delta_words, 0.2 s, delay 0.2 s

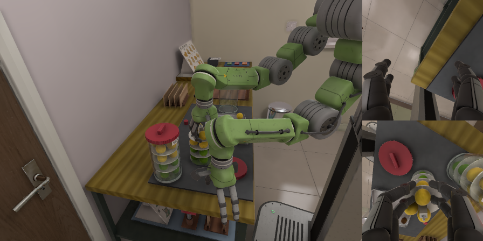R 55 464 675, -2 99 12, -99 0 -17, 25, tips 18 -20 147, 18 21 146, -18 23 147, -18 -23 147. L 82 544 438, 0 100 0, -20 0 98, 126, tips 18 74 147, 18 -74 147, -18 -74 147, -18 74 147. Base. Camera 632, -4 50 87, 100 8 0

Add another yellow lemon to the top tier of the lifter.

R down 1 tipaway 0 open 4t500497500i500503500m500481493r500518493 L right 0
